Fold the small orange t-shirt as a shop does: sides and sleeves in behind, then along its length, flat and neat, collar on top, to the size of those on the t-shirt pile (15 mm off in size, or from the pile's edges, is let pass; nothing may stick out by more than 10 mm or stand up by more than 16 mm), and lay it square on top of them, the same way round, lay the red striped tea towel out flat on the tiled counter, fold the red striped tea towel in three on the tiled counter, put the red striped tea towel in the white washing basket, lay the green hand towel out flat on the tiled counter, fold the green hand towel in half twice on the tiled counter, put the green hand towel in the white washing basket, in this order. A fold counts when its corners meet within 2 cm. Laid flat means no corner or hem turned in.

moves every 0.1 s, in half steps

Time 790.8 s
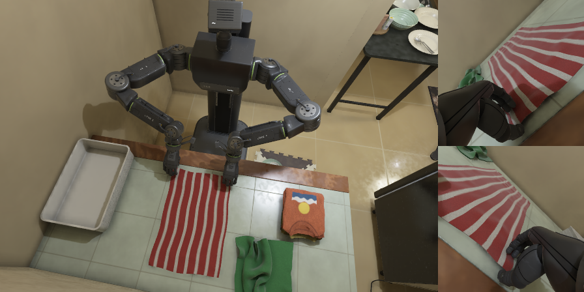C562 R456758355500600499482499402030t513518604i518561606m503561605r490561602l477563592e399693420 L513758344500600499518501598030t513482604i518439605m503440605r489439602l477437592e588690383

R499508502 L499508502
R499508502 L499508502
R499506502 L501508503500500500500
R501504503
R499500502 L500500500
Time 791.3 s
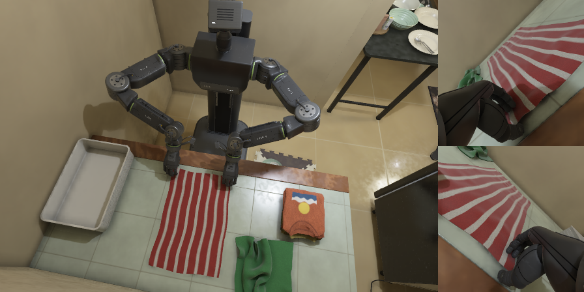C562 R456759355500600498482498402031t513518604i518561605m503561605r490561602l477563592e399694420 L513759344500600498519502598030t513482604i518439605m503440605r489439602l477437592e588691383

Rm500499500 L500498500
Lm500500501
hold
R501500503 L501500503m500499501
L501500503
Lm500499500
hold
R501502503 L501502503m500499500
R501504503 L501504503
